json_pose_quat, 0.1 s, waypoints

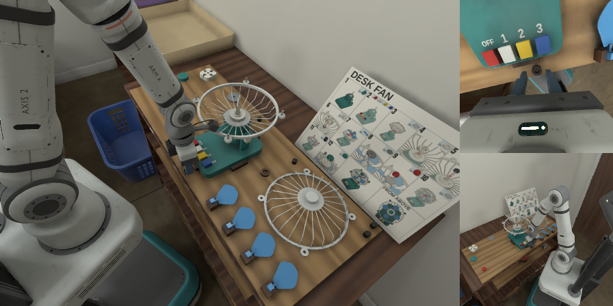R 359 -91 54, 0 0 -100, -53 -85 0, 38. Base. Camera 54 -438 674, 53 34 -78, 57 -82 3
{"arm": {"position": [0.359, -0.091, 0.054], "rotation": [0.001, -0.961, 0.276, 0.001], "gripper": 0.038}, "base": [0.000, 0.000, 0.000]}

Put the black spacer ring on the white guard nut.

{"arm": {"position": [0.360, -0.091, 0.038]}, "base": [0.001, 0.000, -0.001]}
